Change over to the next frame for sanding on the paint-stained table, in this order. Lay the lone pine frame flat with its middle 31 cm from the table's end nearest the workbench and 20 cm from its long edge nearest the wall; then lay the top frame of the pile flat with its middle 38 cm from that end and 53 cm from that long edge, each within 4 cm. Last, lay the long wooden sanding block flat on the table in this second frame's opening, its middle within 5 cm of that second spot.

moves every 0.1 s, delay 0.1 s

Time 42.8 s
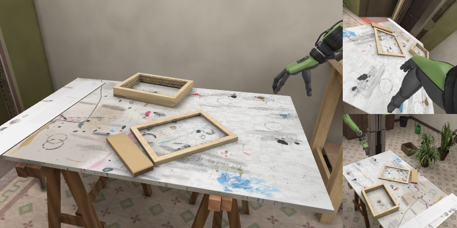C528 R612595478500600500403500526096t515488623i521606624m504606625r487607622e689497482

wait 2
Ri501500500r500489501
Ri502500500m501500500r500458494
Ri502500500m502500500r502437467
Rm502500500r503450448
Rr502479458
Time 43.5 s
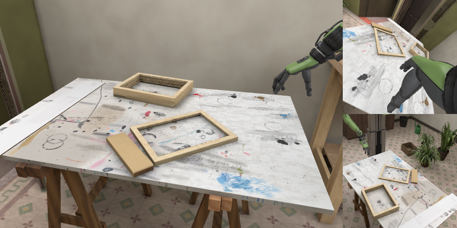C528 R612595478500600500403500526096t515488623i523605624m505606625r488550602e689497482

Rr501496480
Rr500499493
Rt500501500i500498501m500499500r500500495
R494498504501502501500t500509501i500488501m500491500r500501496
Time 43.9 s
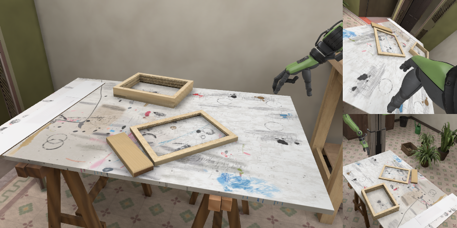C528 R612595478500600500403500526096t515488623i523605624m506606625r490539569e689497482

R484494510503505503500t500511501i500486501m500488500
R474490517504509506500t500514501i501489500m500488500
R466486522506511507500t500512500i501490500m500488500
R462484526506513508500t500513500i500489500m500488500
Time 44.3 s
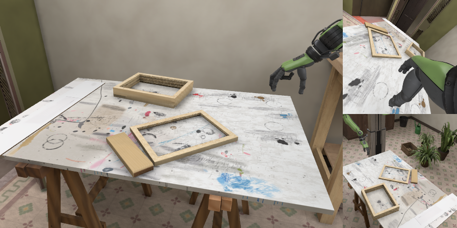C528 R605592483494600504406493535076t515502624i524591626m506593625r490540566e688502480

R461482529506515509500t500512500i500489500m500488500
R460480530505516509500t500505500i500496500m500495500
R459478530505516509500t500503500i500497500m500495500
R459477530504516509500t500499500m500499500
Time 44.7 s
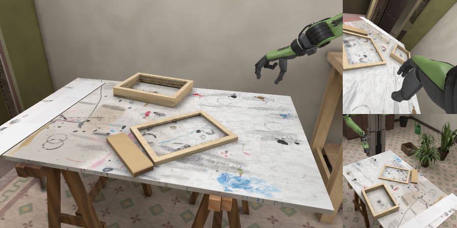C528 R589584496484598515417479552052t515513624i524580626m506581625r490540566e683513477

R459477529503517509500t501512499i499493499m500494499r500500499
R458476529501518509500t500503500i500499500m500498500r501500500
R458475528499518509500t500511499i500494499m500493499r500500499
R457474525498517508500t499496500i500502500m500501500r500500501
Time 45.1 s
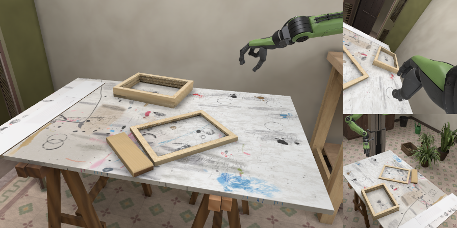C528 R572575508477595522436468570042t516519624i523576625m506577625r491540566e670527472

R455473522496516507500
R453472517494515506500
R452471512492514506500
R452471506491511505500
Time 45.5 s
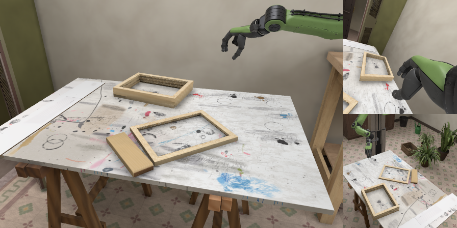C528 R553564516473594521457469585046t515516624i523577625m506577625r490540566e646536467

R452472500490508504500
R453472493490505503500
R454471489490503502500
R456470485490502501500
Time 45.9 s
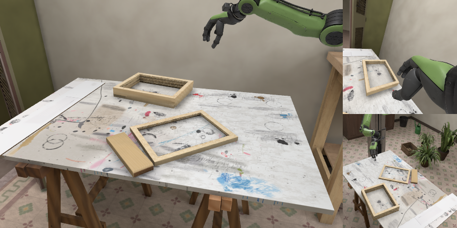C528 R533553514470595510468480592047t515516624i523577625m506578625r490540567e620533463

R458470482490500501500
R460469479491498501500
R462469477492497500500
R464468475493495500500
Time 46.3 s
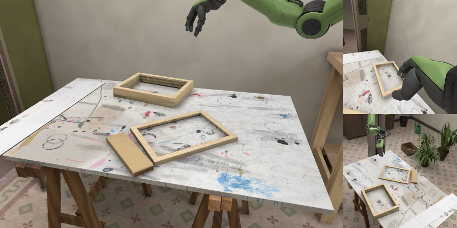C528 R515541506469595496467493594047t515516624i523577625m506578625r490540567e601524458

R467469475493495500500
R472471476494495499500
R477473478495495499500
R481477480497495500500
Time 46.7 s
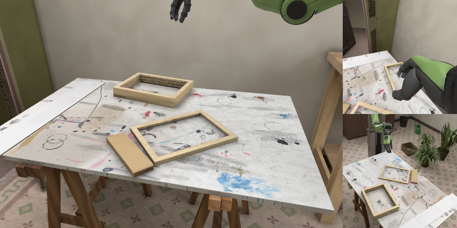C528 R502528496471594485460502592047t515516624i523577625m506578625r490540567e588513454

R485481483497496500500
R490487489
R495493495499499500500
R499499499
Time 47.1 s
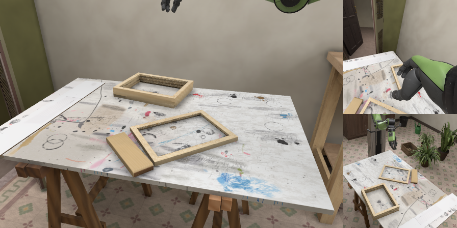C528 R497521490472594481456505590047t515516624i523577625m506578625r490540567e583508452

hold
hold
R500501500
R500503499e500503500
